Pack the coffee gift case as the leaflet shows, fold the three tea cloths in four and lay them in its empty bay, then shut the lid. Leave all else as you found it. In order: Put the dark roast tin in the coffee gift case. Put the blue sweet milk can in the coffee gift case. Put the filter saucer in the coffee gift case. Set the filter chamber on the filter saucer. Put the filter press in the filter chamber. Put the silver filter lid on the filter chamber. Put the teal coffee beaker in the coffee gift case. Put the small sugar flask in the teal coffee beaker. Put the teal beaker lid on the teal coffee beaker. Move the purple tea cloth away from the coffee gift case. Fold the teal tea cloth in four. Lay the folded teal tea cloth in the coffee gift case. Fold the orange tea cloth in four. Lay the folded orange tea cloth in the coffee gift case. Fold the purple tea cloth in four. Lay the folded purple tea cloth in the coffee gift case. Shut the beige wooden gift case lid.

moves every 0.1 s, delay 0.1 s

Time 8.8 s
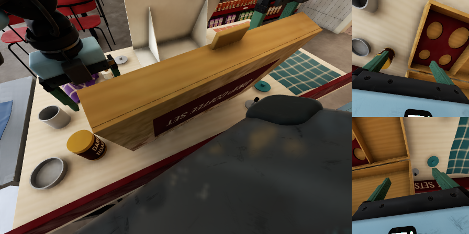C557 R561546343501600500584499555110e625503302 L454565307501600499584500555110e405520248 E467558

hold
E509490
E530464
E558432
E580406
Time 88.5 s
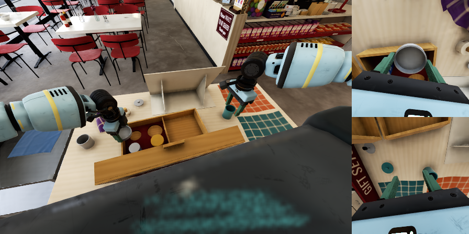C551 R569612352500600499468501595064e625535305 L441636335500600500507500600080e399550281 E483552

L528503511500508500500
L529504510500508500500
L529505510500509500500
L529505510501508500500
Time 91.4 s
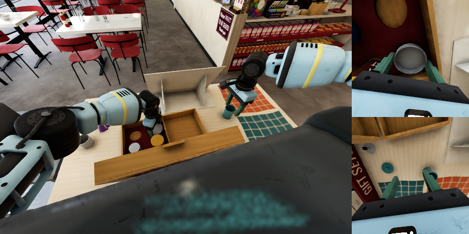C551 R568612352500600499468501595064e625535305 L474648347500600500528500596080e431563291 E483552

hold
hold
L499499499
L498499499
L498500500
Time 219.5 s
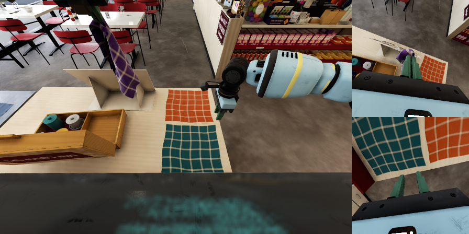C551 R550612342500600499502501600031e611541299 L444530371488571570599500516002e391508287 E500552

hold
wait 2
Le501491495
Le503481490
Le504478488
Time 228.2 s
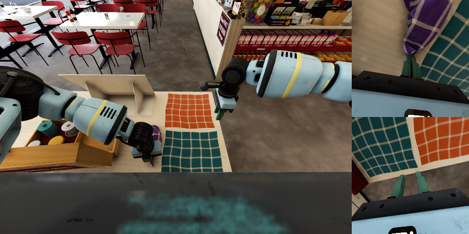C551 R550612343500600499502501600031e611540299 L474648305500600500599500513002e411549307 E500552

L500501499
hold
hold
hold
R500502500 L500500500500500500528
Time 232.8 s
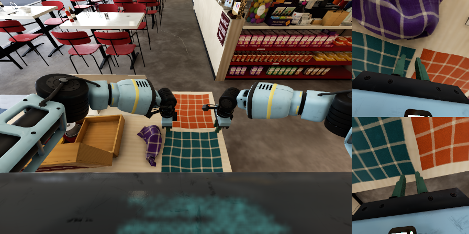C551 R557646346500600500500500600026e609557299 L492647347500600500500500600026e434557311 E500552

R503514501 L498515502
R502514501 L499514502
R501513501500500499500 L500512501
R500512500 L500510500
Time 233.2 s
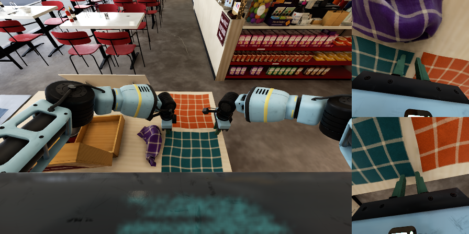C551 R558652346500600500500500600026e608561299 L492653347500600500500500600026e435561310 E500552

R500509500 L500506500
R501508500 L500505500
R500506500
R500504500
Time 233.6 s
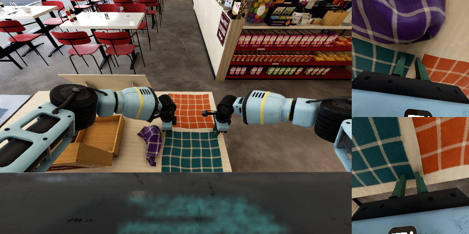C551 R558655346500600500500500600026e607563300 L492655348500600500500500600026e436562310 E500552

R500502501
hold
hold
R500502500500500500496 L500501500500500500496
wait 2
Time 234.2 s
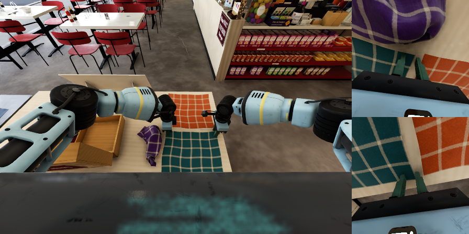C551 R558655346501600500500500600022e607563300 L492655348500600500500500600022e436562310 E500552

hold
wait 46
R500502500500500500495 L500501500500500500495
hold
hold
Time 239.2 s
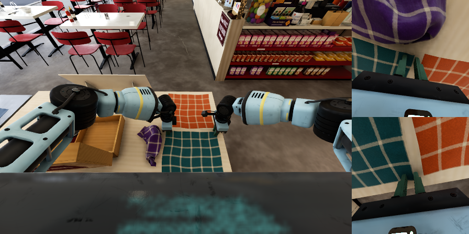C551 R558655346501600500500500600017e607563300 L492655347500600500500500600017e436562310 E500552

hold
R501502500500500500495 L500501500501500500495
hold
L500501501500500500500
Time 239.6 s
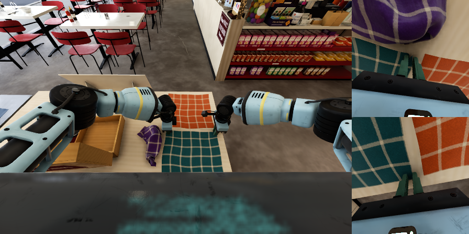C551 R558655346500600500500500600013e607563300 L492655347500600501500499600012e436562310 E500552

hold
R500502500500500500496 L500501500500500500497
L500501500500500500505
L499501501500500500509
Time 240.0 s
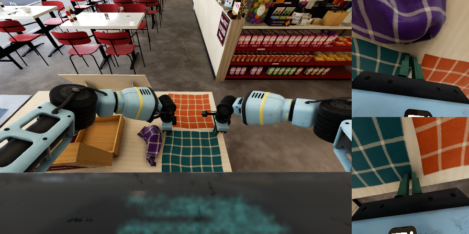C551 R558655346500600500500500600009e607563300 L492655347500600500500500600008e436562310 E500552

hold
hold
R501502500500500500497 L500501500500500500497
hold
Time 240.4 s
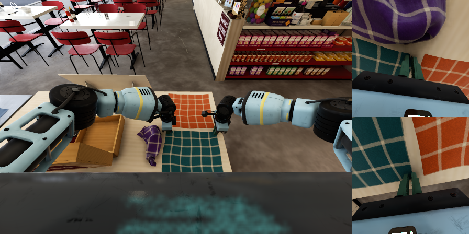C551 R558655346500600500500500600002e607563300 L492655347500600500500500600008e436562310 E500552

R501503500500500500505
L500501501500500500505
hold
L500501500
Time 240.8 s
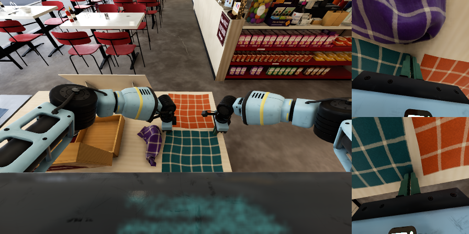C551 R558655346500600500500500600005e607563300 L492655348500600500500500600004e436562310 E500552

hold
R500500500 L500500500
hold
R500501501500500500497
hold
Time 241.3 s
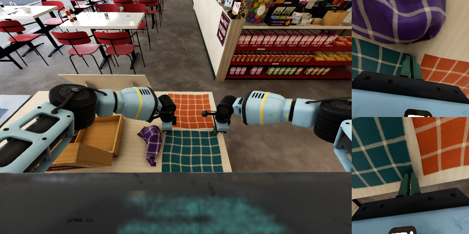C551 R558655346500600500500500600002e607563299 L492655347500600500500500600004e436562310 E500552

R500500500500500500505
hold
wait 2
R500501500500500500495 L500501500500500500495
hold
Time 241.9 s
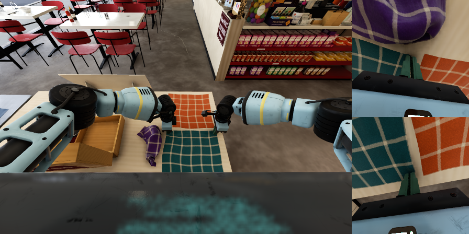C551 R558655346500600500500500600004e607563299 L492655347500600500500500600004e436562310 E500552

hold
hold
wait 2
R501499500 L500499501
R501497501 L500497501
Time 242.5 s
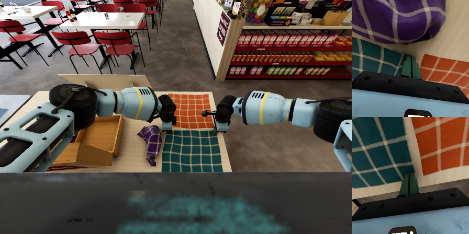C551 R558655346500600500500500600002e607563299 L492654348500600500500500600001e436562310 E500552

R500495502 L500495502
R500493502 L500493502
R500491503 L500491503
R500489503 L500489504
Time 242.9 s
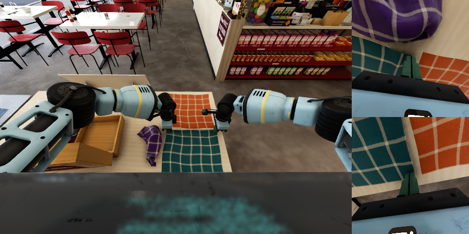C551 R558652347500600501500499600002e607561300 L492652348500600500500500600001e435560310 E500552

R500489503 L500489504
R500489503 L500489503
R500490503 L500490503
R500492503 L500492503
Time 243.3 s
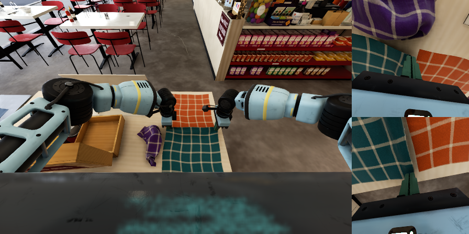C551 R558647349500600501500499600002e608559300 L492646350500600500500500600001e435558311 E500552

R500495502 L500495502
R501497501 L500496501
R501498500
R500499500
